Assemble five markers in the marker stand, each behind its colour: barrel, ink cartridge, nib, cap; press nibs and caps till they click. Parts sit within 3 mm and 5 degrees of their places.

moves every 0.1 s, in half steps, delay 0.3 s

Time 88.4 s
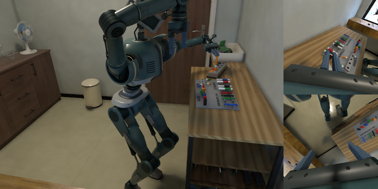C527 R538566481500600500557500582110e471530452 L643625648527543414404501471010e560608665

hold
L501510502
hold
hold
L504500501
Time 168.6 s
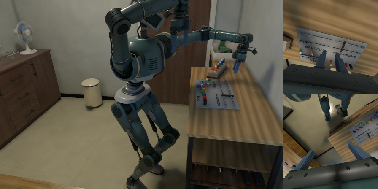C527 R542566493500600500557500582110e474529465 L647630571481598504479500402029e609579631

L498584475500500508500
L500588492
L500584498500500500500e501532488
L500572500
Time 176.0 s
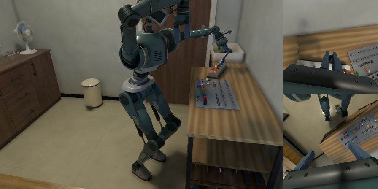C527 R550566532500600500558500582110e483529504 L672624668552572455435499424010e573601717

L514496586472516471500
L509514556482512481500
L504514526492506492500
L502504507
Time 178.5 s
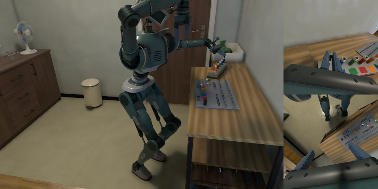C527 R550566532500600500558500582110e483529504 L676640695559538429423500436011e571617713

hold
hold
L498496501
L486482509503492503500
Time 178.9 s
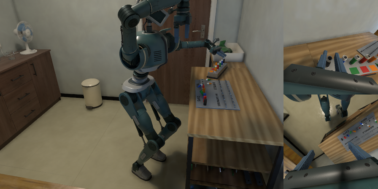C527 R550566532500600500558500582110e483529504 L676641696559538429423500436024e571618713

L472468512508482508504
L470472497515466516500
L475482476519454523500e429454530
L480488464519452523500
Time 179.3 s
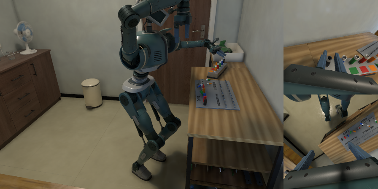C527 R551566532500600500558500582110e483529504 L674639697561540432426499433024e565616716

L482490463513456522500
L480492464511458523500
L478494464508458525500e511448505
L478494462506454526500e527478498
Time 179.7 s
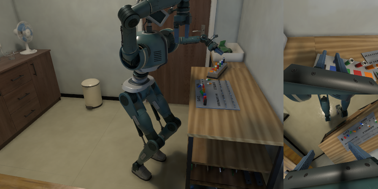C527 R550566532500600500558500582110e483529504 L670635693571556457448500415028e555607720

L478492464506450528500e547486493
L473490459503444532500e562486488
L466488453500440535500
L463486448496438536500
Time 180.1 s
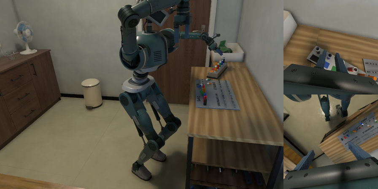C527 R550566532500600500558500582110e483530504 L664634683567573486481499402028e560595722

L462488446491438537500
L462488444487438536500
L463488442483438535500
L462488437480440532500
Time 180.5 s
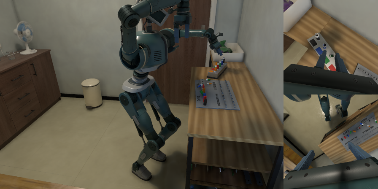C527 R550566532500600500558500582110e483529504 L658632674550586509519499402028e573592718

L462486435478440530500
L464486436475440527500
L469496439474446521500
L479526458480460514500
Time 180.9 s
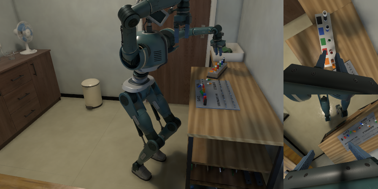C527 R551566532500600500558500582110e483529504 L648628660518598513565498424028e591590708

L487544476488478507500
L494532490495490503500
hold
hold
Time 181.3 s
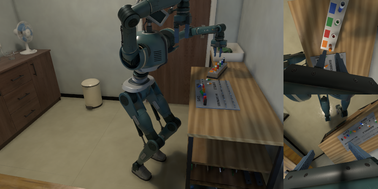C527 R550566532500600500558500582110e483529504 L643631649501600501587499450028e594589706

hold
hold
L503500497500502500500 B500500501
L502500490 B500501503
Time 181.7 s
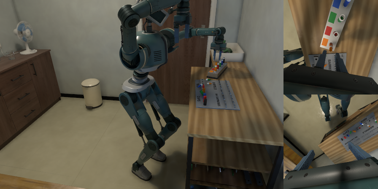C527 R550566532500600500558500582110e483529504 L642633648501600499588499452028e594589706

L502500484500502500500 B499502505
L503500478500504500500 B498503507
L504500474 B498504509
L506500468500504500500 B498505511
L507500465498506499500 B498505513
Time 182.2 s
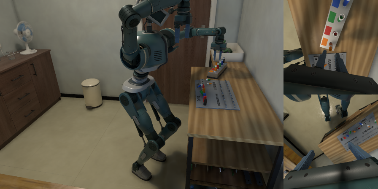C527 R551566533500600500557500582110e484529504 L642633648501600500588499452028e595589706

L507500458498506499500 B498506515
L505500454500506500500 B497506516
L506500450500508500500 B497507517
L508500448500508500500 B496508519
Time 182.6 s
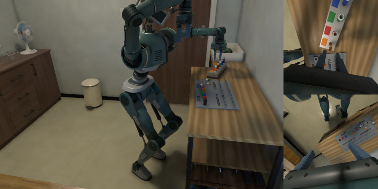C527 R555566537500600500554500584110e489529506 L643633648501600499588499452028e597589708

L508500444500508500500e533494462 B496508520
L507502441500508500500e535490459 B496509521
L508500437500508500500 B496509522
L509500435500510500500 B496509523
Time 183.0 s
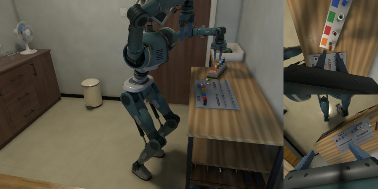C527 R559566543500600500549500587110e493529508 L642633648501600499588499452028e598589709

L509500433500510500500 B496509524
L509500432498510499500 B496510524
L508500432498510499500 B496510524
L509500432500510500500 B495510524
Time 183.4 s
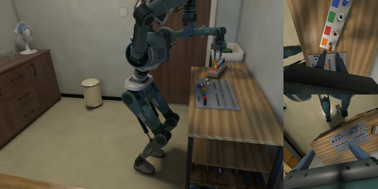C527 R563566551500600500543500590110e500529512 L642633648500600500587499451028e600587710

L509500431500510500500 B495510524
L508500430500510500500 B496510524
L510500433500508500500 B496510524
L511502435500508500500 B496509523
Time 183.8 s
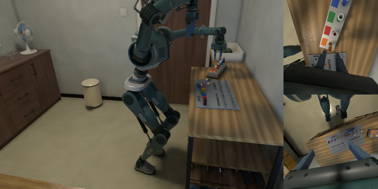C527 R568566561500600500537500593110e508529517 L642633647500600499587500451028e602587711

L508500438498510499500 B496509522
L506500439499510497500e522490452 B496509522
L508500441501508498500 B496508521
L507500445500506500500 B496508519
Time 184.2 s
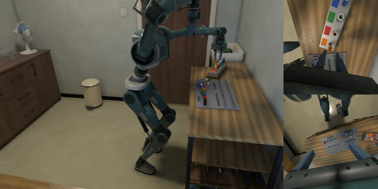C527 R572566570500600500530500595110e515529522 L643633647500600499588500452028e602586711

L507498447500506500500 B497507518
L508500452498508499500 B497507517
L507500459498508499500 B497506515
L504500464 B497506513
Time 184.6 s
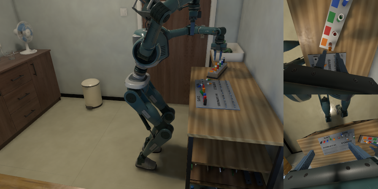C527 R575566579500600500524500597110e522529528 L642633647501600500588499452028e600585710

L505500466500504500500 B498505512
L505500471500504500500 B499504510
L503500477500504500500 B499503508
L501500483 B499503506
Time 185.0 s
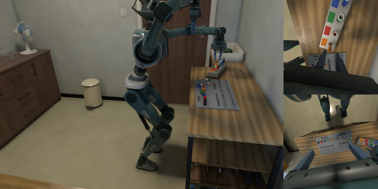C527 R576566584500600500520500598110e525529531 L642633648501600499588499452028e599585710

L501500488 B499502505
L502500494
hold
hold
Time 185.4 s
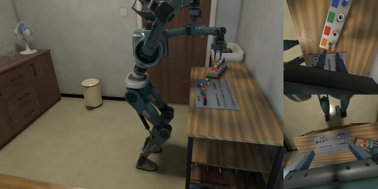C527 R577566587500600500518500598110e528529533 L642633648501600499588499452028e599585710

hold
hold
L500500500 E493501
E470503
E438507
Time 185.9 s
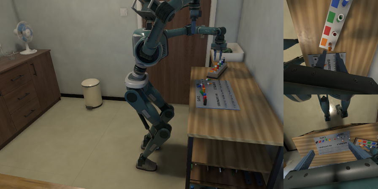C527 R577566587500600500517500598110e528529534 L643633648501600499588499452028e598585710

E404510
E378513
E365514
E367514
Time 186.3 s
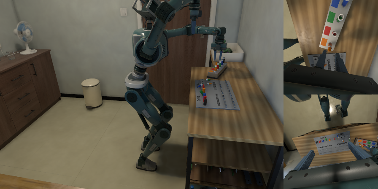C527 R577566587500600500517500598110e528529534 L643633648501600499588499452028e598585710

E384513
E414509
hold
hold
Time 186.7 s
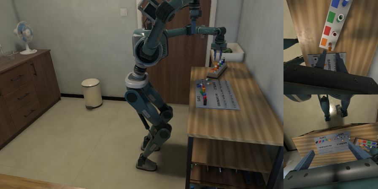C527 R577566587500600500517500598110e528529534 L643633648501600499588499452028e598585710

hold
hold
hold
hold
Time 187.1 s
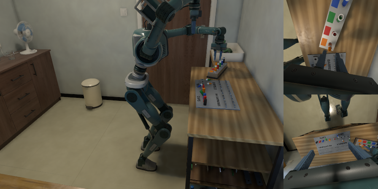C527 R577566587500600500517500598110e528529534 L643633648501600499588499452028e598585710

hold
R513524511503514512460
R527548524507530525460
R543568534511544534460
R549578543514550538460e570522527
R550582546521552538460e570532520
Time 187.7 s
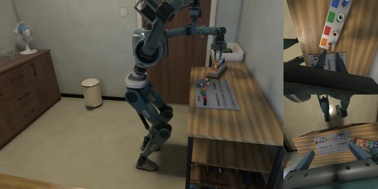C527 R578568588497600501521500598106e530530534 L642633648501600499588499452028e598585710

R553582548525554537460e567544509
R556582547528554534463e563554497
R559580548533554530500e555560489
R559578550537554527500
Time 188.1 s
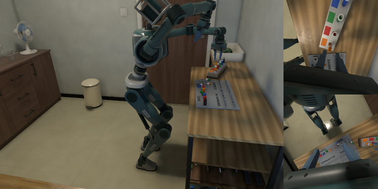C527 R589586598471593521558500581066e548537540 L643633648501600499588499452028e598585710

R562576551537554523500
R566576550540554518500
R569576547544556515500
R568574545544556511500e520588468
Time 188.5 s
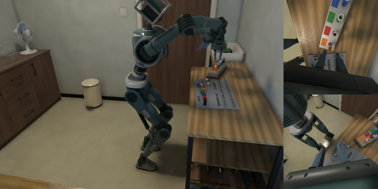C527 R600602607465579550583501556035e557547538 L643633648501600499588499452028e598585710

R570574545545554506500e517596472
R573574546544552500500
R575576546541550497500
R567576548532540495500
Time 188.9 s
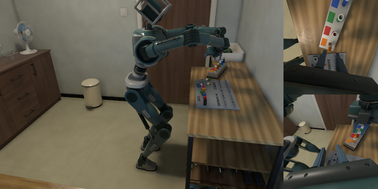C527 R614618618484555582598501519034e564566532 L643633648501600499588499452028e598585710

R557574551522528496500
R548568553514518496500
R541564553507510496500
R534556549
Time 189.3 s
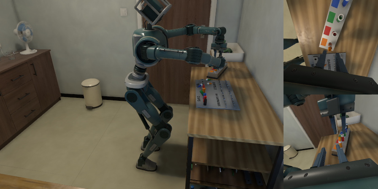C527 R629635628514530594599501485034e568591531 L643633648501600499588499452028e598585710

R528544540
R515522523
R504508507
hold
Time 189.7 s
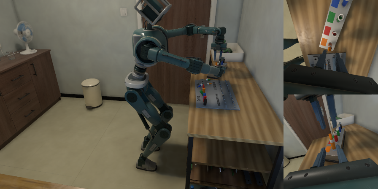C527 R639651641522523595597501477034e574610545 L643633648501600499588499452028e598585710

hold
R508502521e508498521 L499522502
R513508540500502500500e513504540 L497542503
R512510551e515508548 L497552505
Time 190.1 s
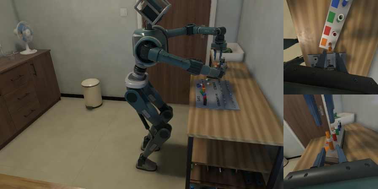C527 R640653643522523595597500477034e574611547 L643633648501600499588499452028e598585710

R510510545 L497546503
R507506527 L496530501
hold
hold
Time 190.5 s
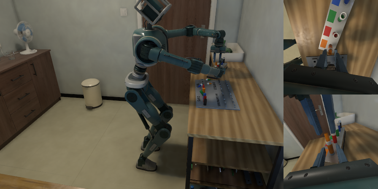C527 R642654650523523595597500476034e576611553 L642640648501600499588499452028e598588711

R499500498500500500466 L499500498500500500472
R500500500
hold
hold
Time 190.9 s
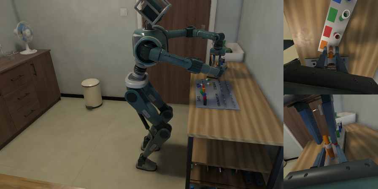C527 R643655653523523594597500476034e577612557 L642644648501600499588499452028e598590711

hold
hold
hold
hold
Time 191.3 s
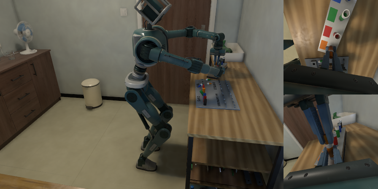C527 R643655653523523595597500476016e577612557 L642644648501600499588498452010e598590711

L500490500
L500482500
L500476500
L500472500
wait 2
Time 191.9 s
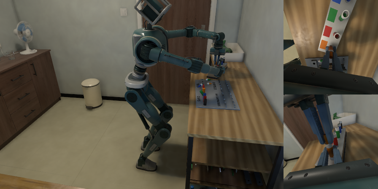C527 R643654653523523595597500476016e577612557 L642643648501600499588499452010e598589711

hold
L500482500
L500474500
L500470500
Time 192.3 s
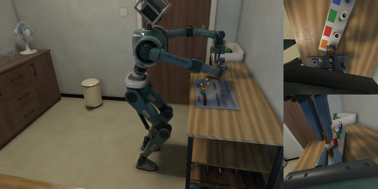C527 R643654653523523595597500476016e577612557 L642640648501600499588499452010e598588711

L500470500
L500462500
L500462500
L500468500
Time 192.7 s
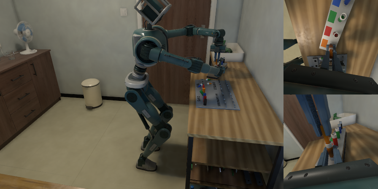C527 R643654653523523595597500476016e577612557 L642637648501600499588499452010e598587711

L501472502
L501470502
L500474500
L500488500
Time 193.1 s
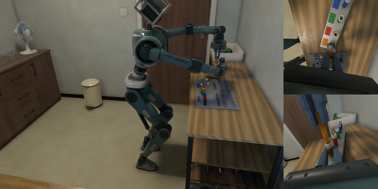C527 R643654653523523595597500476016e577612557 L642630648501600499588499452010e598584710

hold
hold
hold
L500508500
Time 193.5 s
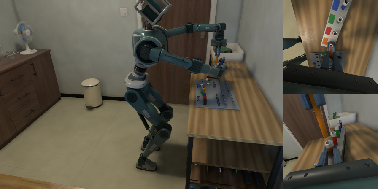C527 R643655653523523594597500476016e577612557 L642626648501600499588499452010e598582710

L500516500
L500518500
L500516500
L500516500
L500516500
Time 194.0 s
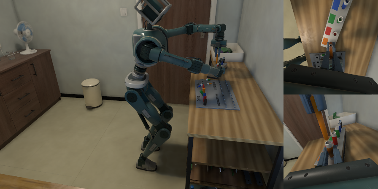C527 R643655653523523594597500476016e577612557 L642628648501600499588499452010e598583710

L500510500
hold
hold
L500512500
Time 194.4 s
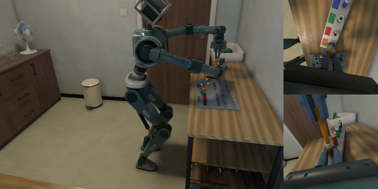C527 R643655653523523594597500476016e577612557 L642631648501600499588499452010e598584710

L500524500
L500528500
L500526500
L498526501
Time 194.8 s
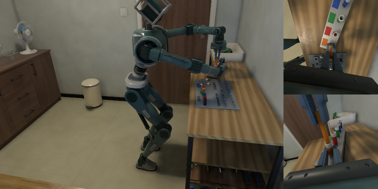C527 R643655653523523594597500476016e577612557 L642633648501600499588499452010e598585710

L500526500
L500528500
L500526500
L500516500
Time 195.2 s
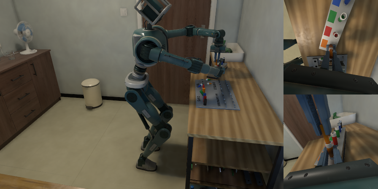C527 R643655653523523594597500476016e577612557 L642639648501600499588499452010e598587711

hold
hold
hold
L500506500500500500516
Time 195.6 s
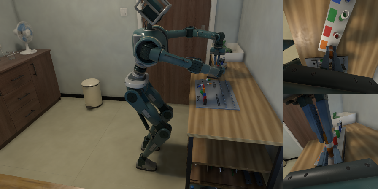C527 R643655653523523594597500476016e577612557 L642643648501600499588499452010e598590711

hold
hold
hold
hold
hold
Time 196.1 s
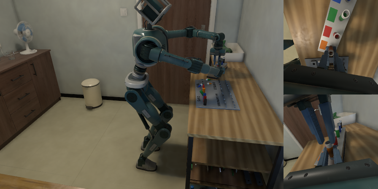C527 R643655653523523594597500476016e577612557 L642644648501600499588499452023e598590711

hold
hold
R500500500500500500520
hold
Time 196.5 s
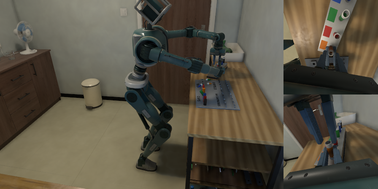C527 R643655653523523594597500476016e577612557 L642644648501600499588499452026e598590711

hold
hold
hold
hold
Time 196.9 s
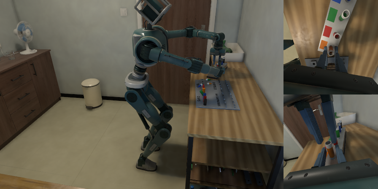C527 R643655653523523594597500476034e577612557 L642644648501600499588499452026e598590711

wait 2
R492490471 L500472500
R484480442 L498442501500502500500
R478468421498502501500 L491424505500508500500
R471460419492504502500 L480428512501518502510
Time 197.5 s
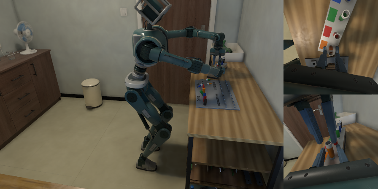C527 R642655651523523594597500476036e576612555 L642642648501600499588499452026e598589711

R464448414483508505500 L468446521501530502500
R455438413473512507500 L457466526500540500500
R450434410470514510500e455348434 L452478530500546500500
R450438408468516511500e447340457 L450480530500546500500
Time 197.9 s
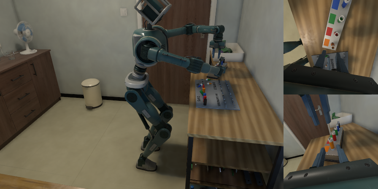C527 R637648636525527593596500473036e572605541 L639629650500600499583499444035e598584712

R452444401468518513500e435344474 L452480530501546502500
R454452399471520514500 L454480527501544502500
R462462409475518513500 L459484524500538500500
R471474423478516512500 L466488520500530500500
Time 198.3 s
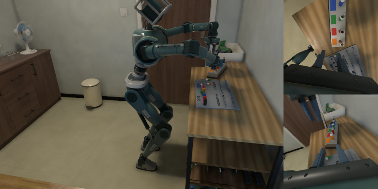C527 R627634616533549581593500463036e562576526 L629623656501600499560499420036e594582721

R475480432480514510500e445452490 L472488518501528502500
R472478429480514512500e439484467 L472488518501528502500
R469474417481516514500e433496458 L468486519500532500500
R467474411479518514500e429500459 L464484520500534500500
